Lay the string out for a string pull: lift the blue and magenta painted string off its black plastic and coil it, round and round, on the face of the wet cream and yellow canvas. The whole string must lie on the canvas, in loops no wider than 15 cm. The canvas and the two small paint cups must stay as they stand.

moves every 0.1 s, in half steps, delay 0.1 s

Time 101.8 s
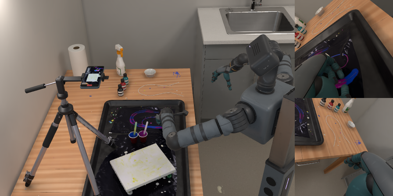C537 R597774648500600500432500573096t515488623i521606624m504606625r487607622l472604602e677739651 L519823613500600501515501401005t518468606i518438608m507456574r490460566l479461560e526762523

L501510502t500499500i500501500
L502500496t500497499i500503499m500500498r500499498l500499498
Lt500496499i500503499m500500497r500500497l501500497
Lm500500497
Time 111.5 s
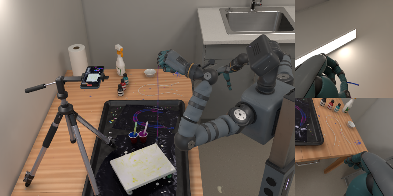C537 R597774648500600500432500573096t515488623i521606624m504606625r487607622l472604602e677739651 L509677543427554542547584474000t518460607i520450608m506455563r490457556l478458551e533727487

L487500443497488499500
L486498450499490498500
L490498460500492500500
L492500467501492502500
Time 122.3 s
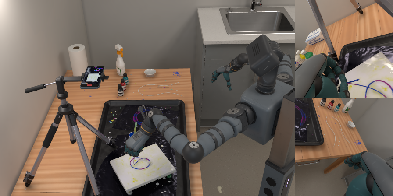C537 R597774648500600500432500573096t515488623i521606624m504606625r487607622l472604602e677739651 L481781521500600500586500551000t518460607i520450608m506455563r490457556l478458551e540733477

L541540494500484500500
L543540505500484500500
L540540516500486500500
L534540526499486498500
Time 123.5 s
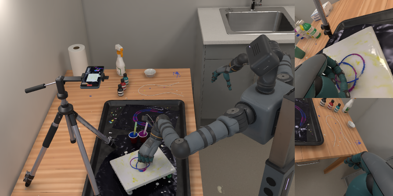C537 R597774648500600500432500573096t515488623i521606624m504606625r487607622l472604602e677739651 L492806535500600500569500572000t518460607i520450608m506455563r490457556l478458551e530742491

hold
hold
hold
hold
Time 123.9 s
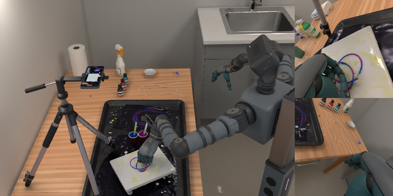C537 R597774648500600500432500573096t515488623i521606624m504606625r487607622l472604602e677739651 L491807536500600500569500573000t518460607i520450608m506455563r490457556l478458551e529742492

hold
L502498499
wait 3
Lt500501500i500497499m500500502r500501502l500501501
Lt499511500i498485500m500501507r500501504l501501503
Lt499517499i497478501m500500508r500503507l501503506
Lt499518500i497479501m500500506r500502508l501502507
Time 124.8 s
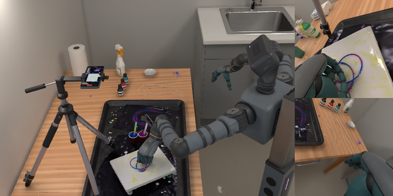C537 R597774648500600500432500573096t515488623i521606624m504606625r487607622l472604602e677739651 L491806536500600500569500573001t517465607i519442607m506456567r490458559l478459553e529742492

Lt500512500m500500505
Lt500506500m500501504
Ll500500501
Lr500500501l500500501
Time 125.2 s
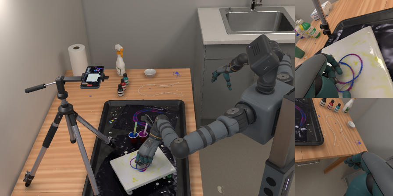C537 R597774648500600500432500573096t515488623i521606624m504606625r487607622l472604602e677739651 L491806536500600500569500573024t517481607i517426608m506457574r490460565l479461559e529742492

hold
L502498499
L502490499
L502480499
L505470497
L508460493
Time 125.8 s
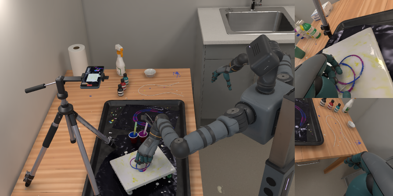C537 R597774648500600500432500573096t515488623i521606624m504606625r487607622l472604602e677739651 L491804536500600500569500573025t517481606i517426608m506457574r490460566l479461560e530742492

L511448487
L515440482
L524432474
L534430463
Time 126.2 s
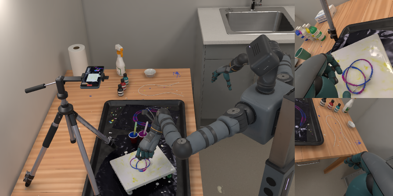C537 R597774648500600500432500573096t515488623i521606624m504606625r487607622l472604602e677739651 L493793533500600500569500573025t517481606i517426608m506457574r490460566l479461560e532739488

L539432456
L541436452
L539446453
L536456459e538478463
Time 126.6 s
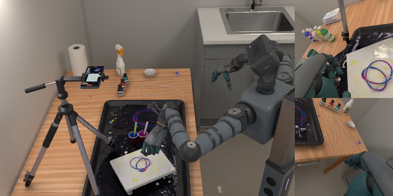C537 R597774648500600500432500573096t515488623i521606624m504606625r487607622l472604602e677739651 L501778524500600500569500573025t517481606i517426608m506457574r490460566l479461560e539734478

L530466465e534476470
L527476472e527482479
L520482479e522490482
L512488486e514488492
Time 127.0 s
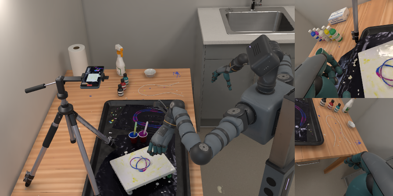C537 R597774648500600500432500573096t515488623i521606624m504606625r487607622l472604602e677739651 L508771516500600500569500573025t517481606i517426608m506457574r490460566l479461560e547730471

L508494493
hold
hold
hold
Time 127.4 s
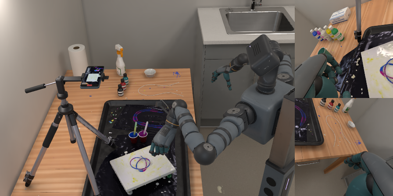C537 R597774648500600500432500573096t515488623i521606624m504606625r487607622l472604602e677739651 L509769514500600500569500573025t517481606i517426608m506457574r490460566l479461560e549728470

hold
hold
hold
hold
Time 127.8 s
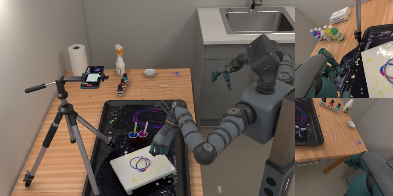C537 R597774648500600500432500573096t515488623i521606624m504606625r487607622l472604602e677739651 L509769514500600500569500573025t517481606i517426608m506457574r490460566l479461560e549728470

hold
hold
hold
hold
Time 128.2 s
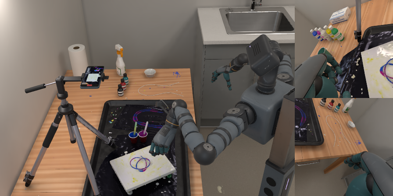C537 R597774648500600500432500573096t515488623i521606624m504606625r487607622l472604602e677739651 L509769514500600500569500573025t517481606i517426608m506457574r490460566l479461560e549728470

done
